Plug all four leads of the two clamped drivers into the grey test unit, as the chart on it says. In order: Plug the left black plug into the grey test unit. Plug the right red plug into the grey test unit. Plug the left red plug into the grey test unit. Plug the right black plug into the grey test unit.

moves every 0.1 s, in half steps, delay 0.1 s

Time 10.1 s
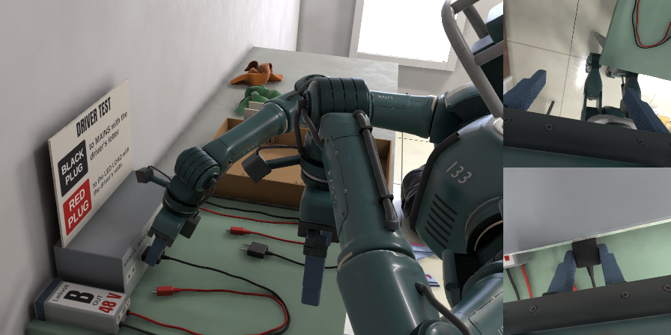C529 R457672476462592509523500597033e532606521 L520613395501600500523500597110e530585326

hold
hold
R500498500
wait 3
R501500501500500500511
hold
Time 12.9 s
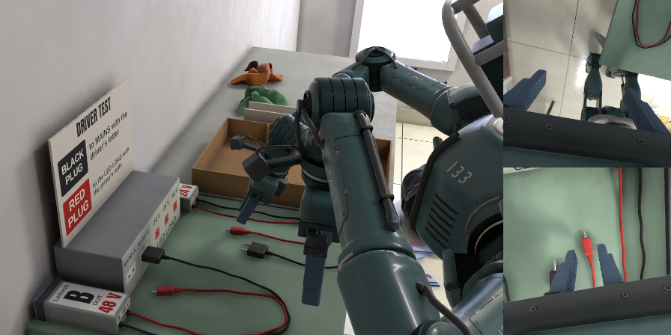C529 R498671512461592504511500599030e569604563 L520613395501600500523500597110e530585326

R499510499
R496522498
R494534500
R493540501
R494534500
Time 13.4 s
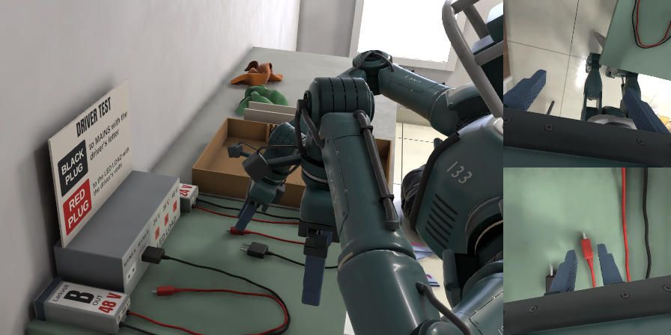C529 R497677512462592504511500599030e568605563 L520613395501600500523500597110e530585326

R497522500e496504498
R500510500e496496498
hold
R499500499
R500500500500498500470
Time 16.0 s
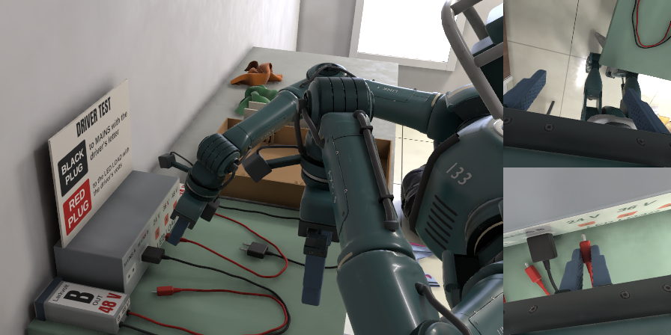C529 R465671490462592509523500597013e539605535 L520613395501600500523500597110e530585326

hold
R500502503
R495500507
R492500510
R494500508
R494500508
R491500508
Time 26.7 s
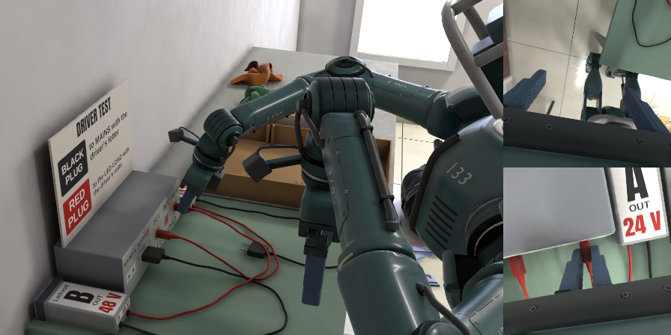C529 R467672518462592509523500597013e551606550 L520613395501600500523500597110e530585326

hold
R503500497500500500511
hold
hold
hold
R501498501
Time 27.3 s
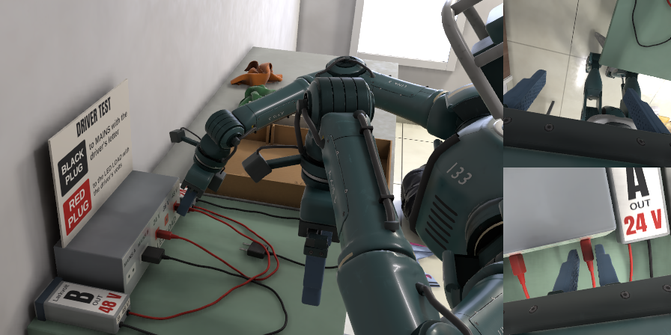C529 R467672518462592509523500597024e551606550 L520613395501600500523500597110e530585326

R506482500
R513466496500500500526
R538462482500502500500
R566470465500504500500
R585486453500506500500
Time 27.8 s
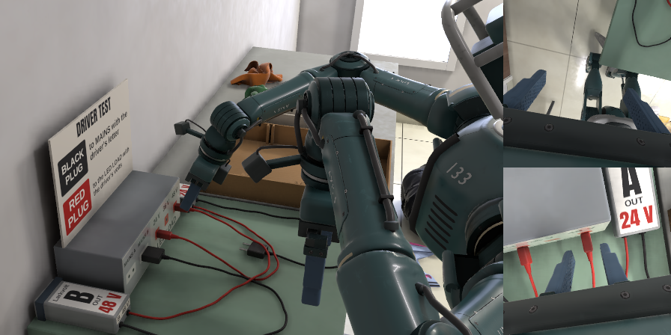C529 R471666516462592509524500597042e553603552 L520613395501600500523500597110e530585326

R592498450500506500500
R593514448500506497500
R593524448500508497500
R588530451499508499500
R577532457499506499500e494508497
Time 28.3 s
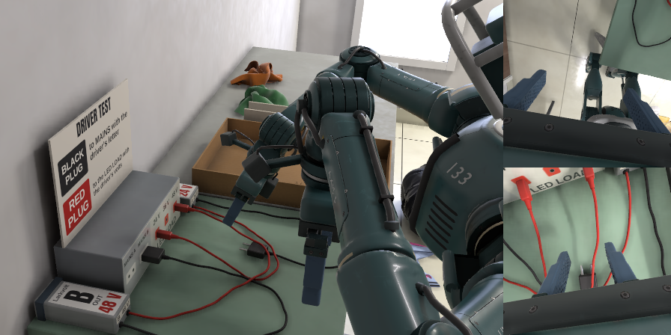C529 R495666502463592512530500596050e558602556 L520613395501600500523500597110e530585326

R557526468
R537516478500502500500
R518508490
hold
hold
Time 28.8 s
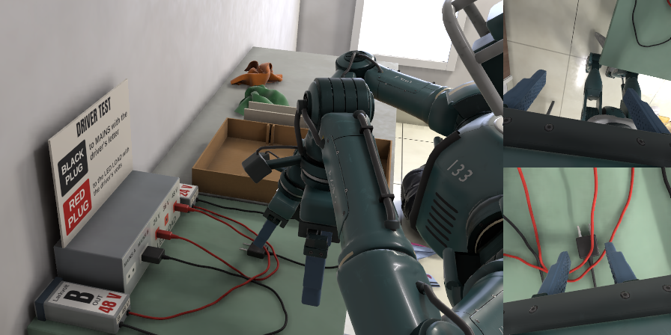C529 R509672495463592513533501594050e557604555 L520613395501600500523500597110e531585326

hold
R491500517501500499468
R478500536
R466500555
R461500567500498500500
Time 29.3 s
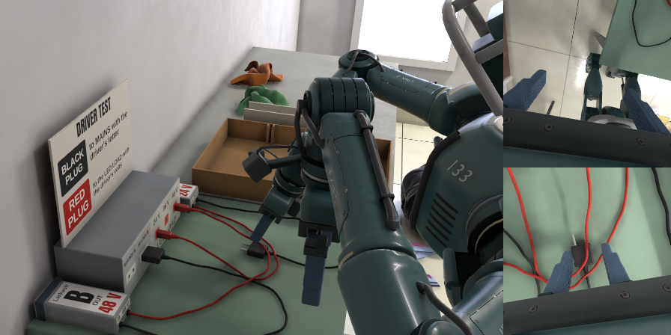C529 R506672500464592513533500594036e559604557 L520613395501600500523500597110e530585326

R464508565
R469518552
R479532524
R490540495
R492530473
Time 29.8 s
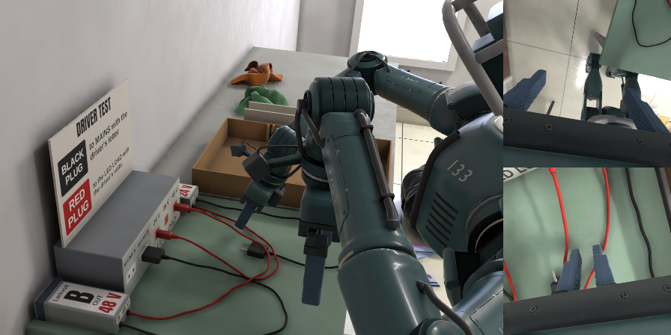C529 R498677512464592513532500595018e565605561 L520613395501600500523500597110e530585326

R488512460499500501532
R485502457
R487500458500500500500
R488502463
R490502468
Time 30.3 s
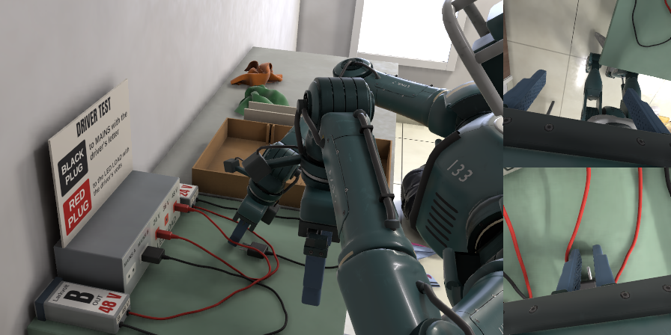C529 R495680502463592513532500595018e557608555 L520613395501600500523500597110e530585326

R495500483
hold
hold
hold
hold
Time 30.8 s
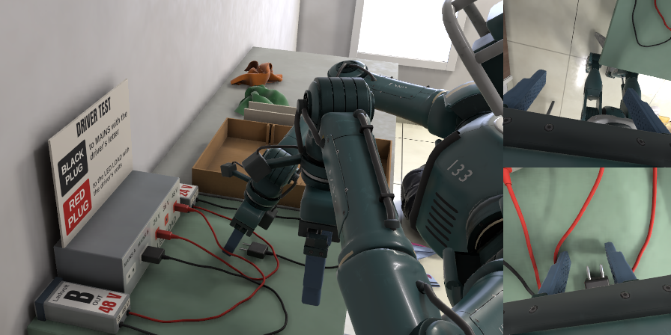C529 R494680499463592512532500595050e553609552 L520613395501600500523500597110e530585326

hold
R517502498500502500492
R536504498500504500500
R546504494500504500500e508498506
R547504487
R542502487
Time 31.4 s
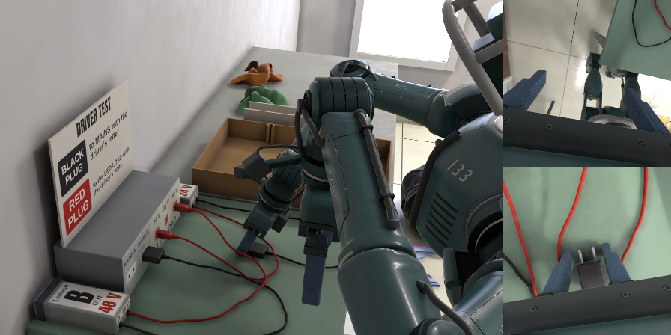C529 R501681497463592513534500594042e555609554 L520613395501600500523500597110e530585326

R535502488
R519500494
hold
hold
R499500499500500500460
R499500499500500500460
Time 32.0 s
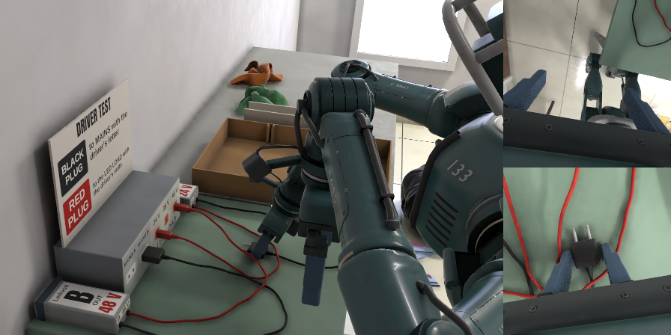C529 R507681496464592513534500594042e556609554 L520613395501600500523500597110e530585326

R500500500500500500463
hold
hold
hold
R506486500
R511466498
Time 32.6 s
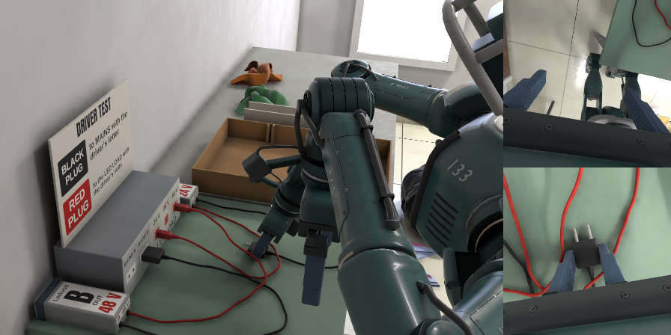C529 R507681495463592513534500594033e556609554 L520613395501600500523500597110e530585326

R509442495
R500428492
R470440476500498500500
R440460454500494500500
R425480444501494499500
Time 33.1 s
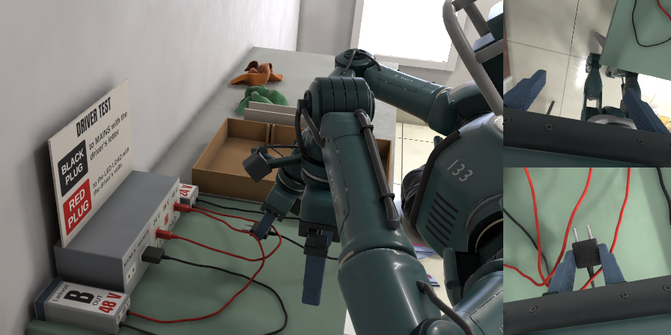C529 R506667493463592513534500594033e555602554 L521613395501600500523500597110e530585326

R421492439500494500500
R420498438499494501500
R420500438499494501500
R418502439499494501500
R418502439499492501500
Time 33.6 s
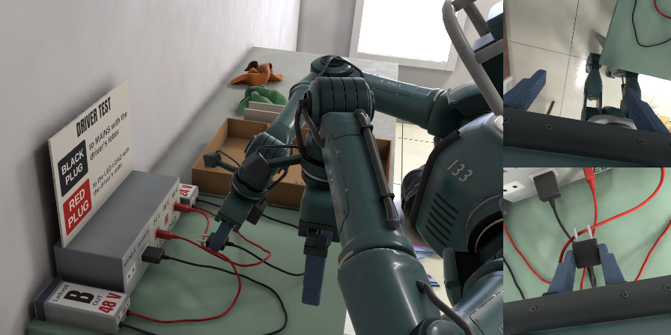C529 R484664477463592511529500596033e539602536 L520613395501600500523500597110e530585326

R420500441500492503500
R425504444500494503500
R441520456
R458534471500498500500
R474536486
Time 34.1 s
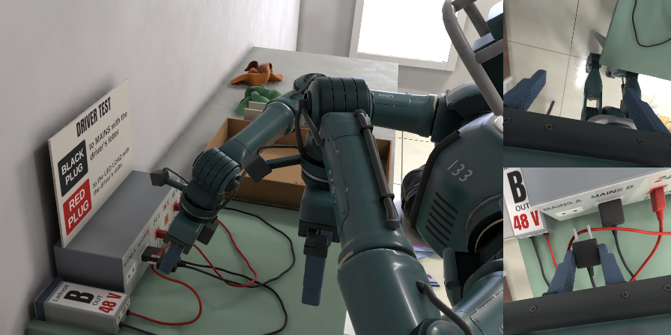C529 R464666461463592509524500597033e530605515 L520613395501600500523500597110e530585326

R486530494
R494518497
hold
hold
hold
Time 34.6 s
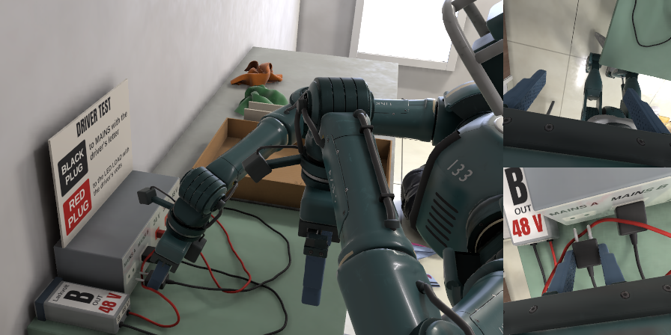C529 R460672459463592509523500597033e529609510 L520613395501600500523500597110e530585326

R511498498499500496500
R523498496496500490500
R534498493494500481500
R543496491494500476500
R549496488494498473500
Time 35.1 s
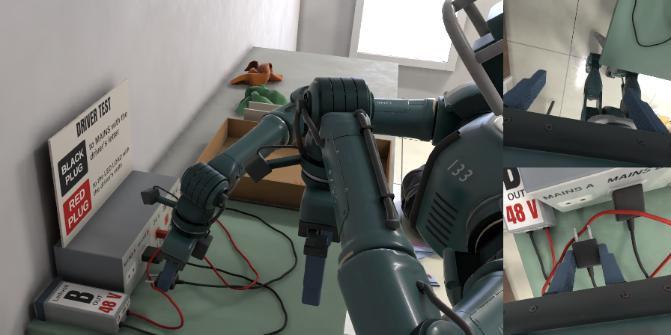C529 R466672458472596506523501597033e529609511 L520613395501600500523500597110e530585326

R550494487493498471500
R546490488493500471500
R542480489496500474500
R537462491497500484500
R532444493
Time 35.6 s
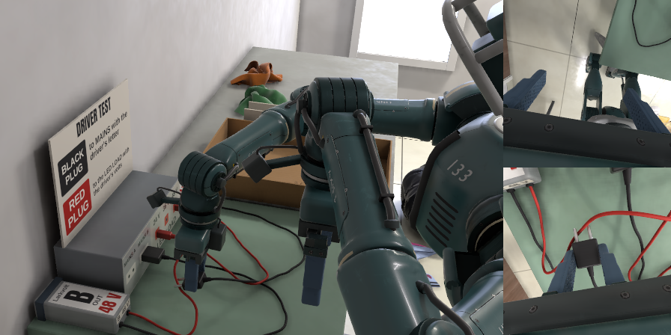C529 R479668455496600501523500597033e529608511 L520613395501600500523500597110e530585326

R521450497
R511466498
R504484499501500499500
hold
hold
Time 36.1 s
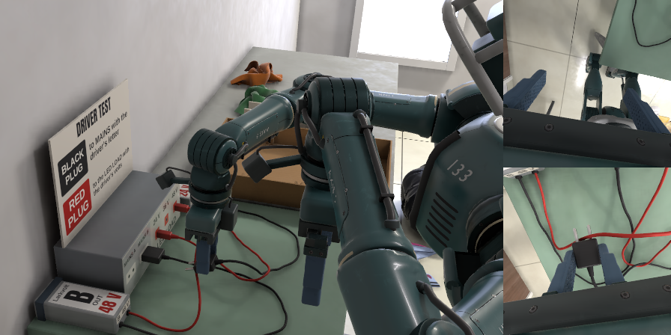C529 R483658454497600501523500597033e530603513 L520613395501600500523500597110e530585326

R500500500
hold
R506498497499502496500
R513496496498506491500
R519494494495510486500
R525492491493512480500
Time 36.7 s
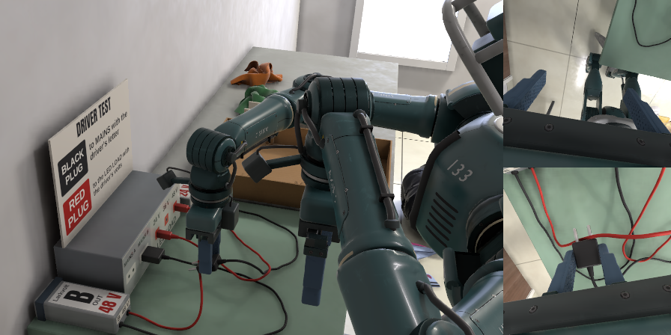C529 R485658453502600499526500597033e530603513 L520613395501600500523500597110e530585326

R529490490493514477500
R530490489493514477500
R530490489491514478500
R526490490493512480500
R519492494495508486500
